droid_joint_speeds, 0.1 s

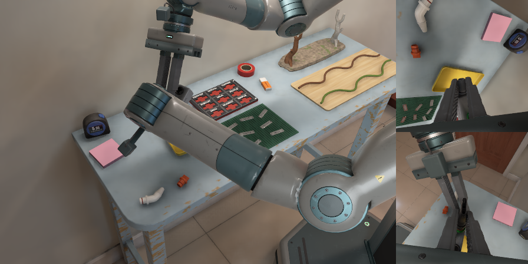R joints 39 12 -28 88 -129 90 -26, 679 -29 1003, 15 53 -83, 89 -44 -12, 16. L joints 40 10 -33 71 -122 82 -87, 687 2 932, 5 -59 -81, 90 -33 29, 16. Torso joints 896. Camera 561 657 1573, 4 -72 -70, -100 -6 1

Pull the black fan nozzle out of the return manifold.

[0.32, 0.00, 0.07, -0.77, 0.88, 0.17, -0.88, 1.00, 0.01, -0.01, 0.00, -0.03, 0.00, -0.01, -0.01, 1.00, 0.000]
